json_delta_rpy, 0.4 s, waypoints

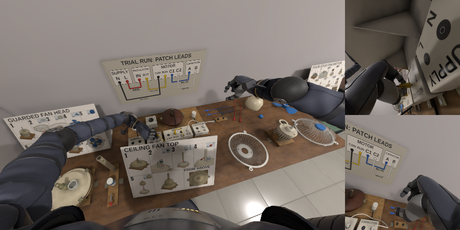R 537 -251 375, 30 26 -92, 95 0 31, 14, tips 15 26 125, 15 68 126, 7 43 74, -10 40 66, -21 39 60. L 497 101 72, 25 -75 -61, 90 41 -14, 0, tips 12 -39 122, 16 -59 126, 7 -45 63, -10 -43 56, -22 -42 51. Base. Head 0 50. Camera 124 0 715, 65 0 -76, 0 -100 0

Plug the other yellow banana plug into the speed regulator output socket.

{"right": {"position": {"x": 2.3, "y": 0.3, "z": -1.0}, "rotation": {"roll": 0.0, "pitch": 0.1, "yaw": 0.0}, "grip": 0.14, "thumb": {"thumb_x": 0.2, "thumb_y": -0.5, "thumb_z": 0.0}, "index": {"index_x": -0.4, "index_y": 0.5, "index_z": -0.1}, "middle": {"middle_x": -0.1, "middle_y": 0.1, "middle_z": -0.1}, "ring": {"ring_x": -0.1, "ring_y": -0.1, "ring_z": -0.2}, "little": {"little_x": 0.1, "little_y": 0.1, "little_z": -0.5}}, "left": {"position": {"x": 3.6, "y": 2.0, "z": -8.2}, "rotation": {"roll": 0.2, "pitch": 0.6, "yaw": 0.1}, "thumb": {"thumb_x": 7.7, "thumb_y": -31.6, "thumb_z": -16.8}, "index": {"index_x": 8.5, "index_y": 40.9, "index_z": -23.7}, "middle": {"middle_x": -0.1, "middle_y": -0.1, "middle_z": 0.7}, "ring": {"ring_x": -0.2, "ring_y": 0.5, "ring_z": -0.4}, "little": {"little_x": 0.4, "little_y": 0.0, "little_z": 0.0}}, "base": {"forward": 0.1, "left": 0.0, "turn_left": 0.0}, "head": {"pan": 0.0, "tilt": -0.1}}
